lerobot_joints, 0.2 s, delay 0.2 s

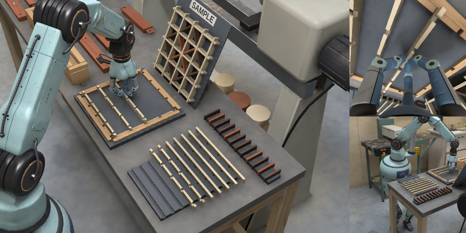R joints -34 32 95 -8 48 39, 415 285 46, -3 -3 -100, 100 0 -3, 1, tips 0 -12 146, 5 5 144, -5 5 144. Torso joints 244. Base. Camera -65 -781 1092, 38 59 -71, 84 -55 -1
{"j1.pos": -33.5, "j2.pos": 31.6, "j3.pos": 95.2, "j4.pos": -7.6, "j5.pos": 47.8, "j6.pos": 38.8, "grip.pos": 1, "thumb_x.pos": 0.0, "thumb_y.pos": -12.2, "thumb_z.pos": 145.6, "index_x.pos": 4.8, "index_y.pos": 4.8, "index_z.pos": 144.0, "middle_x.pos": -5.2, "middle_y.pos": 4.8, "middle_z.pos": 143.7, "t1.pos": 243.9, "forward.pos": 0.0, "left.pos": 0.0, "turn_left.pos": 0.0}

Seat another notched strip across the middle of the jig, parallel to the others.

{"j1.pos": -33.5, "j2.pos": 32.4, "j3.pos": 95.4, "j4.pos": -7.7, "j5.pos": 46.8, "j6.pos": 38.9, "grip.pos": 17, "thumb_x.pos": 0.0, "thumb_y.pos": 11.5, "thumb_z.pos": 130.6, "index_x.pos": -20.8, "index_y.pos": -12.2, "index_z.pos": 120.3, "middle_x.pos": 20.4, "middle_y.pos": -12.2, "middle_z.pos": 120.9, "t1.pos": 243.9, "forward.pos": -0.1, "left.pos": -0.2, "turn_left.pos": 0.0}
